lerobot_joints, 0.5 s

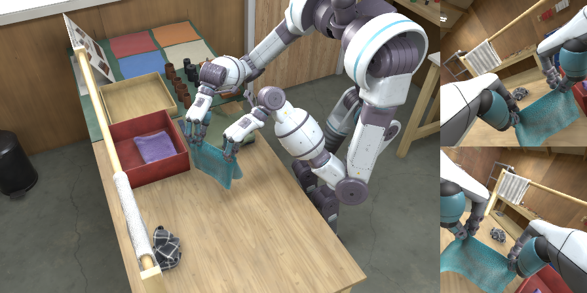R joints 41 31 -29 126 37 -67 14, 618 -26 209, 19 25 -95, 77 56 30, 0, tips 21 43 153, 30 64 155, 6 64 154. L joints 28 12 -35 139 -32 -104 48, 540 93 210, 31 5 -95, -85 -43 -30, 0, tips 19 -44 154, 28 -64 155, 6 -64 155. Torso joints 495. Base. Camera 868 1005 1221, -22 -67 -71, -94 35 -4
{"right_j1.pos": 41.4, "right_j2.pos": 31.1, "right_j3.pos": -29.5, "right_j4.pos": 126.4, "right_j5.pos": 37.2, "right_j6.pos": -67.4, "right_j7.pos": 13.5, "right_grip.pos": 0, "right_thumb_x.pos": 20.5, "right_thumb_y.pos": 43.4, "right_thumb_z.pos": 153.5, "right_index_x.pos": 29.6, "right_index_y.pos": 63.5, "right_index_z.pos": 155.2, "right_middle_x.pos": 5.7, "right_middle_y.pos": 64.1, "right_middle_z.pos": 153.7, "left_j1.pos": 28.2, "left_j2.pos": 12.4, "left_j3.pos": -34.8, "left_j4.pos": 139.5, "left_j5.pos": -31.6, "left_j6.pos": -103.7, "left_j7.pos": 48.3, "left_grip.pos": 0, "left_thumb_x.pos": 19.4, "left_thumb_y.pos": -43.8, "left_thumb_z.pos": 153.6, "left_index_x.pos": 28.4, "left_index_y.pos": -63.7, "left_index_z.pos": 155.2, "left_middle_x.pos": 6.0, "left_middle_y.pos": -64.3, "left_middle_z.pos": 154.5, "t1.pos": 494.7, "forward.pos": 0.0, "left.pos": 0.0, "turn_left.pos": 0.0}

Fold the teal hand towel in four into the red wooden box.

{"right_j1.pos": 33.7, "right_j2.pos": 38.1, "right_j3.pos": -20.7, "right_j4.pos": 133.4, "right_j5.pos": 34.8, "right_j6.pos": -70.2, "right_j7.pos": 21.2, "right_grip.pos": 0, "right_thumb_x.pos": 24.3, "right_thumb_y.pos": 70.7, "right_thumb_z.pos": 142.7, "right_index_x.pos": 28.5, "right_index_y.pos": 43.1, "right_index_z.pos": 147.1, "right_middle_x.pos": 6.6, "right_middle_y.pos": 57.0, "right_middle_z.pos": 150.0, "left_j1.pos": 31.3, "left_j2.pos": 8.6, "left_j3.pos": -39.8, "left_j4.pos": 137.6, "left_j5.pos": -26.7, "left_j6.pos": -102.6, "left_j7.pos": 44.3, "left_grip.pos": 0, "left_thumb_x.pos": 24.7, "left_thumb_y.pos": -72.2, "left_thumb_z.pos": 142.8, "left_index_x.pos": 28.7, "left_index_y.pos": -43.0, "left_index_z.pos": 146.4, "left_middle_x.pos": 6.6, "left_middle_y.pos": -56.0, "left_middle_z.pos": 150.4, "t1.pos": 494.7, "forward.pos": 0.1, "left.pos": 0.0, "turn_left.pos": 0.0}
